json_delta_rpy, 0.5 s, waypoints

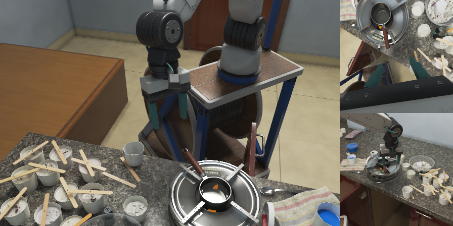R 516 -526 194, 21 0 -98, -2 -100 0, 70. Camera 1007 -814 666, -67 40 -62, 50 86 0

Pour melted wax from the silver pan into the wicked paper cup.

{"arm": {"position": {"x": 67.7, "y": 16.1, "z": -29.3}, "rotation": {"roll": 0.1, "pitch": -1.5, "yaw": 0.0}}}
